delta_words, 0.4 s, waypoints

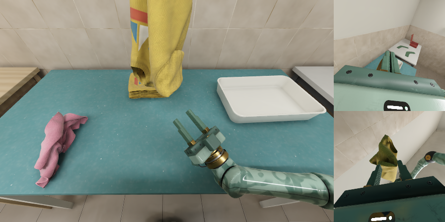R 51 307 240, -61 -39 69, -75 -1 -67, 45. L -30 -176 374, 85 16 50, 50 0 -86, 2. Base. Head 0 49. Camera 491, 0 75 66, 100 0 0

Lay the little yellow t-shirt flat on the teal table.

R left 47 up 21 away 22 cw 10 open 3 L right 0 open 1 B500500500 E500500
